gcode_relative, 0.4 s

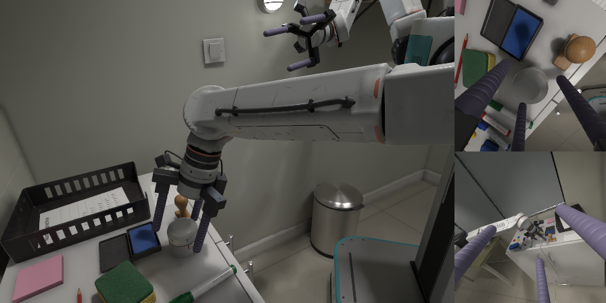R 456 138 373, 49 87 -7, 83 -44 33, 116. L 609 513 49, 30 16 -94, 0 -99 -17, 90. Camera 368 868 407, 32 -85 -42, -95 -32 -7

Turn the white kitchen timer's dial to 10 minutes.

T2 G91 G1 X-0.4 Y-1.3 Z1.8 A0.0 B0.0 C0.0 S52.0
